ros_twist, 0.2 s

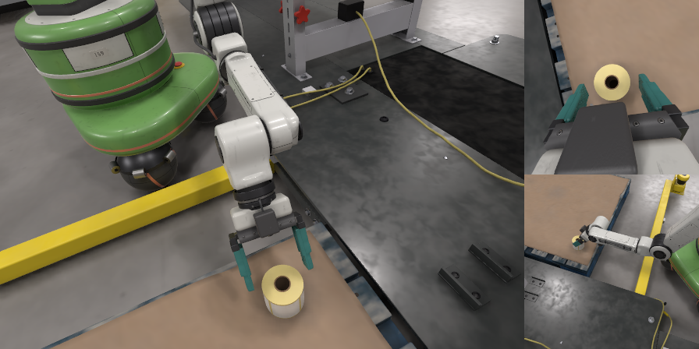R 661 -488 109, 38 -47 -80, -78 -62 0, 94. Camera 773 -711 583, -32 64 -70, 93 35 -11

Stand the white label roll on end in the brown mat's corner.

twist: {linear: {x: -0.022, y: 0.029, z: 0.142}, angular: {x: 0.00, y: 0.00, z: 0.00}}
gripper: {position: 0.094}
